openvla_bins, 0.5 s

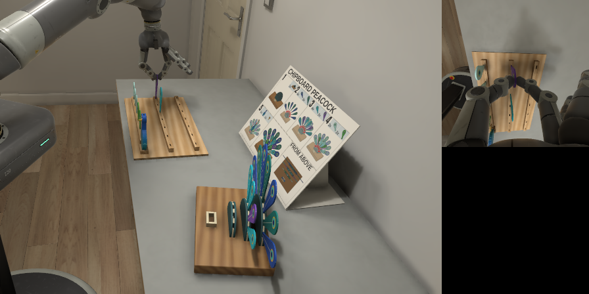R -245 -279 1469, -1 83 56, 96 -14 23, 0, tips 0 -14 176, 30 125 156, 0 10 179, -30 122 160. Base. Camera 694, 11 -84 -53

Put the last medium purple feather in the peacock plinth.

152 127 91 121 130 126 0 128 134 125 128 118 136 128 118 123 128 117 137 128 128 128
